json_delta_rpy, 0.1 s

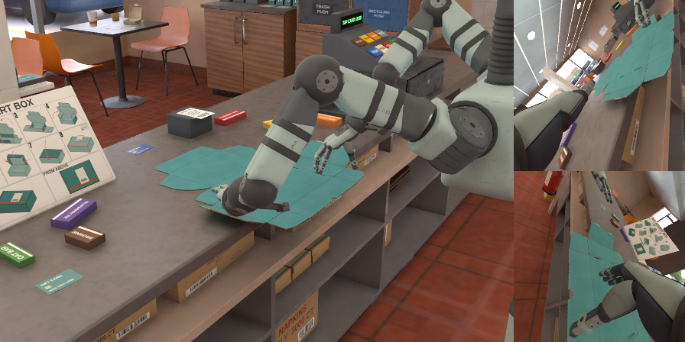R 440 -16 1027, -1 1 -100, 67 75 0, 81, tips 13 -11 103, 18 89 104, 3 89 105, -11 90 102. L 481 379 1030, 28 -21 -94, -75 57 -34, 24, tips 47 -87 63, 22 -118 84, 3 -128 86, -15 -122 82. Base. Camera -271 1301 1654, 55 -74 -39, -81 -59 -2

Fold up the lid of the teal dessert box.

{"right": {"position": {"x": 0.3, "y": 0.5, "z": -0.1}}, "left": {"position": {"x": 0.3, "y": 0.5, "z": -0.3}, "grip": 0.29, "thumb": {"thumb_x": 0.2, "thumb_y": -1.0, "thumb_z": -1.1}}, "base": {"forward": 6.5, "left": 16.7, "turn_left": -1.8}}
